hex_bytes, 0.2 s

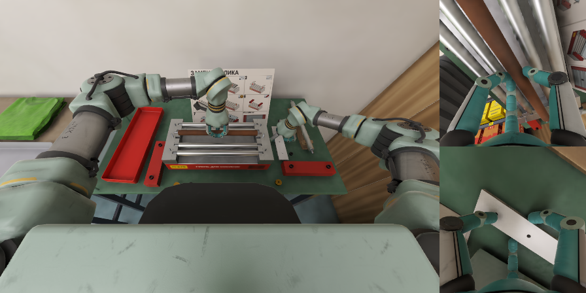R 321 649 477, 0 97 24, 1 24 -97, 57, tips 0 -37 138, 32 19 138, -31 19 138. L -9 505 388, 1 100 1, 0 -1 100, 14, tips 0 28 147, 6 -7 146, -5 -7 146. Base. Head 0 57. Camera 659, 0 84 54, 100 0 0

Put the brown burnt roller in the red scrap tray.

8008008008008008009728008008008008008008008008008027FE56D800800800E3E800800800800800800800800800800800800800800
